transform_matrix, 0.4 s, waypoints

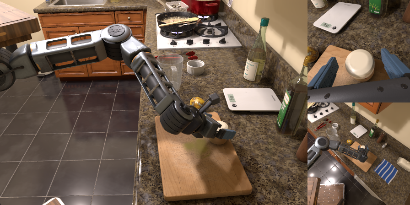R 751 -576 992, 82 -15 -55, -19 -98 -1, 94. Camera 170 -873 1530, 57 59 -58, 70 -71 -3
matrix: 0.540 -0.186 0.821 0.751 -0.114 -0.982 -0.148 -0.576 0.834 -0.014 -0.552 0.992; gripper: 0.094

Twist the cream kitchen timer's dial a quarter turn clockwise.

matrix: 0.538 -0.186 0.822 0.751 -0.109 -0.982 -0.151 -0.575 0.836 -0.008 -0.549 0.991; gripper: 0.049
